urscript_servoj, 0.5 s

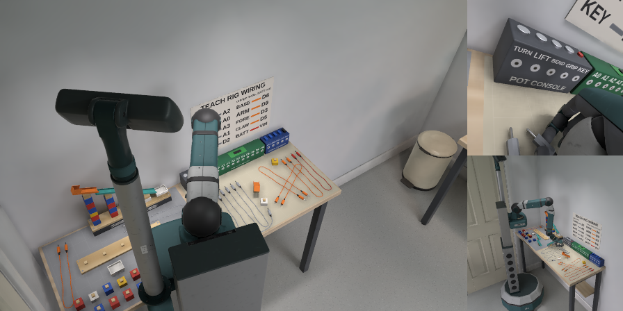R joints 19 74 113 -45 12, 490 -128 -5, 6 11 -99, 88 -48 0, 0, tips 18 35 106, 19 56 107, 7 44 65. Torso joints 796. Base. Camera -613 160 1449, 66 -24 -71, -34 -94 1
servoj([0.3370, 1.2930, 1.9722, -0.7793, 0.2056])
rq_move(255)
set_thumb([0.018, 0.035, 0.106])
set_index([0.019, 0.056, 0.107])
set_middle([0.007, 0.044, 0.065])
set_torso([0.796])
set_base([0.000, 0.000, 0.0000])

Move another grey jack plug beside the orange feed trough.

servoj([0.3643, 1.2041, 2.0227, -0.7413, 0.2050])
rq_move(254)
set_thumb([0.019, 0.040, 0.103])
set_index([0.020, 0.049, 0.104])
set_middle([0.007, 0.045, 0.064])
